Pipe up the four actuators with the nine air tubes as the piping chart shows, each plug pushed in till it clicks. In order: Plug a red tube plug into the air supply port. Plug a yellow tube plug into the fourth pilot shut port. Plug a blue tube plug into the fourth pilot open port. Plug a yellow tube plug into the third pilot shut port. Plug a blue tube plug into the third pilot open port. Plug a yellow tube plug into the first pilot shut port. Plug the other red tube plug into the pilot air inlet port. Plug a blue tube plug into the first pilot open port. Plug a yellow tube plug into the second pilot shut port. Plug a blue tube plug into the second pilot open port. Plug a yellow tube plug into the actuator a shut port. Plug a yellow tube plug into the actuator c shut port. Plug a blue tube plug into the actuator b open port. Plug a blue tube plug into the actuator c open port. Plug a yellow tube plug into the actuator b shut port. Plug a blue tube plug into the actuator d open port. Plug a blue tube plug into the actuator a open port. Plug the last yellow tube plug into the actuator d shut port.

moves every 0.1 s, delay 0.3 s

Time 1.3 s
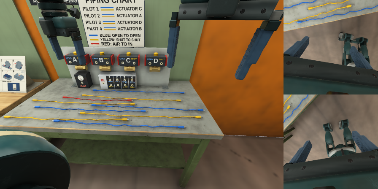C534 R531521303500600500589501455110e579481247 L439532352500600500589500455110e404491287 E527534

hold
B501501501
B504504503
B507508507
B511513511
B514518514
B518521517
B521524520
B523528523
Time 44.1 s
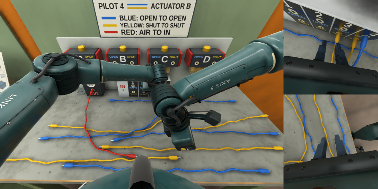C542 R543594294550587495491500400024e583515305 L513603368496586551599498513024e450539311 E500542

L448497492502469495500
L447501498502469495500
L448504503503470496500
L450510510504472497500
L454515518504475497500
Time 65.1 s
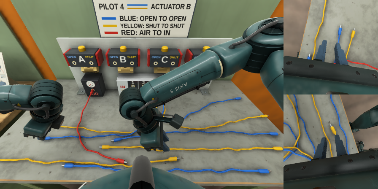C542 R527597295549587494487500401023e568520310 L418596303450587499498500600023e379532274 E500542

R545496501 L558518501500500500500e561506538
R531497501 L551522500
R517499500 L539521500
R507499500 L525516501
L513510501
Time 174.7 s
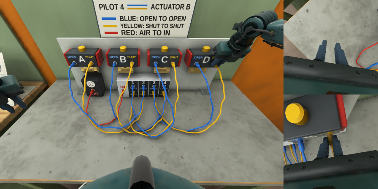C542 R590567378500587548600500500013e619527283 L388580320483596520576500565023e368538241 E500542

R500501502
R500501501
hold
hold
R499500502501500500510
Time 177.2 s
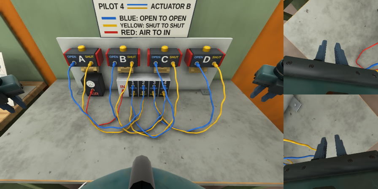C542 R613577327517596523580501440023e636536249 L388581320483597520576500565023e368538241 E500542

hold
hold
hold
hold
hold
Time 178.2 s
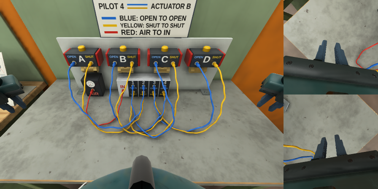C542 R615580322517597520577500436023e637538244 L388581320483597520576500565023e368538241 E500542

done
